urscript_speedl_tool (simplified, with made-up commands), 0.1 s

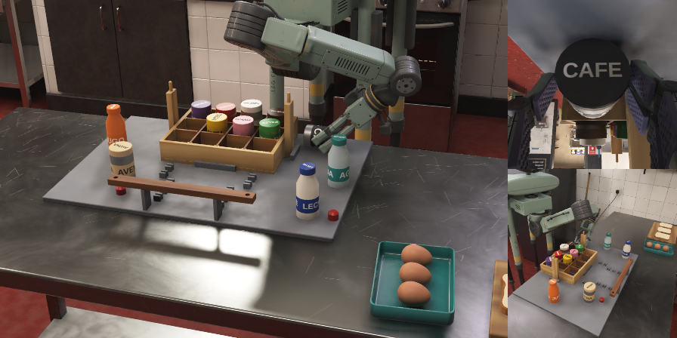R 149 816 1700, -67 70 25, -35 0 -94, 69. Base. Camera 1738, -1 47 88, 100 3 0

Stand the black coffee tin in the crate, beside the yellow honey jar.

speedl(in_tool([0.000, 0.000, 0.000, 0.00, 0.00, 0.00]), a=5)
rq_move(162)
set_base([0.000, 0.000, 0.00])
